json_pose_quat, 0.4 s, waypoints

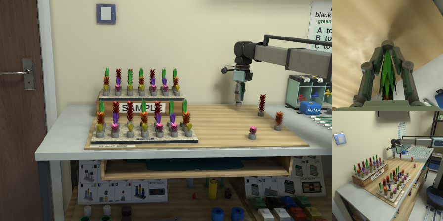R 326 -742 71, 0 0 -100, -70 -71 0, 23. Base. Camera 836 690 445, -11 -95 -29, -99 11 3
{"arm": {"position": [0.326, -0.742, 0.071], "rotation": [0.000, 0.925, -0.381, 0.001], "gripper": 0.023}, "base": [0.000, 0.000, 0.000]}

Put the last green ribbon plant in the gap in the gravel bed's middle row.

{"arm": {"position": [0.439, -0.650, 0.149], "gripper": 0.018}}
